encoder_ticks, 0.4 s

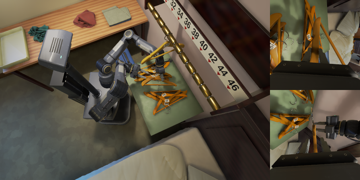R joints -45 54 30 103 78 -95 -3, 424 123 1004, 92 -19 -34, 38 60 70, 38. L joints 43 63 83 87 122 -64 45, 567 118 947, 22 -59 -78, 7 -79 61, 27. Torso joints 452. Base. Camera 391 -331 1966, -5 32 -95, 100 3 -4
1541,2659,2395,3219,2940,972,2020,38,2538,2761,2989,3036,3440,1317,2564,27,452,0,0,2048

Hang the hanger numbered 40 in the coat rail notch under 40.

1572,2665,2373,3220,2897,1011,2029,38,2538,2761,2989,3034,3441,1315,2564,0,452,0,0,2048
